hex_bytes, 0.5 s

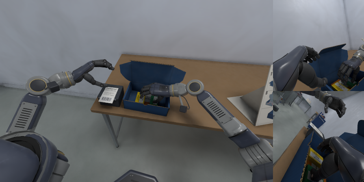R 65 451 382, -41 88 24, -88 -45 15, 63, tips 14 9 121, 21 87 125, 4 87 126, -13 87 121, -28 89 109. L -127 292 379, 79 58 19, -33 68 -65, 64, tips 15 -7 124, 21 -86 125, 4 -87 126, -13 -87 122, -27 -89 109. Base. Head 13 45. Camera 1309, 0 71 70, 100 0 0

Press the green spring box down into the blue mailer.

7FE80380480080080037E8008008008008008008008008008008008008008008003E575587C58DBB38A9555800800800800800800800800800800800800800800800800800800800800
